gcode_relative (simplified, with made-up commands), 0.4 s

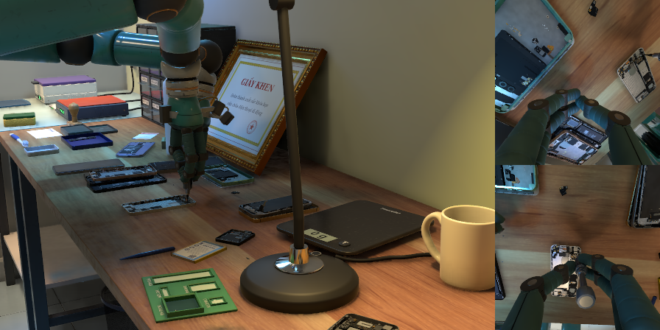R 513 -95 64, 0 0 -100, 12 -99 0, 3, tips 0 -10 145, 12 9 146, -12 12 145. L 564 42 37, -28 -12 -95, -70 -65 29, 0, tips 0 6 145, 12 -4 146, -12 -3 146. Base. Camera 71 -1256 391, 43 87 -25, 89 -45 -2

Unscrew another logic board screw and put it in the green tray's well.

T1 G91 G1 X-0.4 Y1.1 Z-1.9 A0.0 B0.0 C0.0 S0.0
T1 M100 (thumb) 0.0 -4.0 3.0
T1 M100 (index) 0.0 3.0 2.0
T1 M100 (middle) 0.0 3.0 2.0
